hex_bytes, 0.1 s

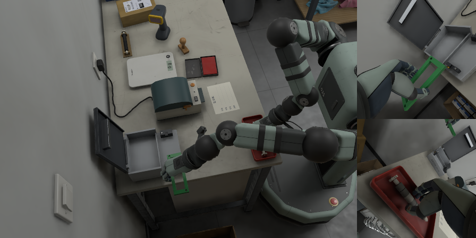R 228 1129 562, 0 100 3, -97 1 -23, 29, tips 13 19 104, 17 60 105, 4 60 105, -11 60 102. L -79 974 372, 1 100 1, 99 -1 13, 43, tips 13 -12 104, 17 -68 105, 3 -68 105, -11 -67 102. Base. Camera 1153, -7 86 50, 100 8 0

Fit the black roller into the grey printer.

78481978A80080080076B8007E080080081F80080082180080081F800800800800800800800A75800800800800800800800800800800800800800800800
